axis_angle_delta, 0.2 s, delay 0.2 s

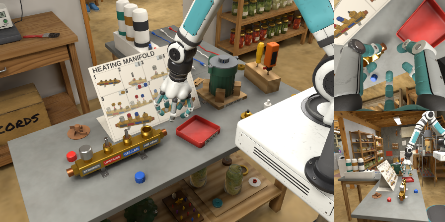R 511 177 146, 15 6 -99, -99 0 -15, 59, tips 0 -38 146, 36 -12 146, 22 31 146, -22 30 146, -36 -12 146. Base. Camera -231 634 783, 70 -41 -59, -53 -85 -4

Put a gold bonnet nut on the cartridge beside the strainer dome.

position: -1.2 -10.3 -0.7; rotation: 0.05 -0.34 -0.94 11.5; gripper: 6.0; thumb: 0.0 0.0 0.0; index: 0.0 0.0 0.0; middle: 0.0 0.0 0.0; ring: 0.0 0.0 0.0; little: 0.0 0.0 0.0
